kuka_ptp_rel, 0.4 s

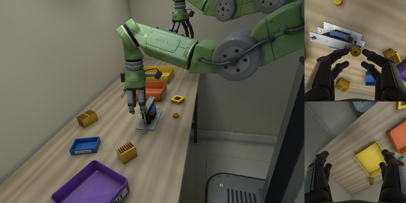R joints 36 -19 87 49 108 162 15, 408 -431 229, 0 0 -100, 55 84 0, 126, tips 18 -74 147, 18 74 147, -18 74 147, -18 -74 147. L joints -15 -19 63 61 43 -126 -13, 476 98 96, 6 2 -100, -30 95 0, 32, tips 18 24 146, 18 -24 147, -18 -24 146, -18 24 147. Torso joints 775. Base. Camera 212 621 435, 32 -81 -49, -95 -31 -11

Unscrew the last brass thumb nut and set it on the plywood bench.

L: PTP_REL {A1 -0.16, A2 2.41, A3 -5.28, A4 4.55, A5 4.96, A6 -2.56, A7 -47.61}
L: GRIP(31.8)
